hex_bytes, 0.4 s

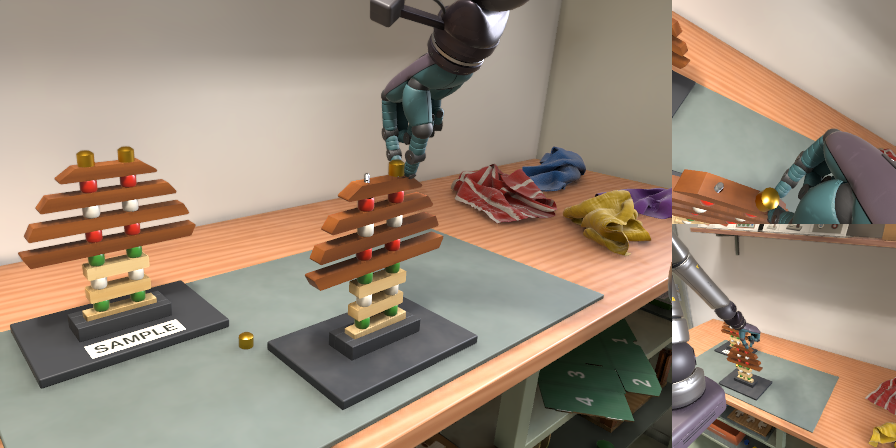R 86 152 645, 0 100 0, -42 0 91, 1, tips 14 35 123, 16 59 124, 6 45 72, -10 41 64, -22 40 59. Base. Camera 394, 1 33 94, 100 -4 0

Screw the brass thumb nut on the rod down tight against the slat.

800800800800800800E8176180980488F7F0801800800800800800800800800800800800800
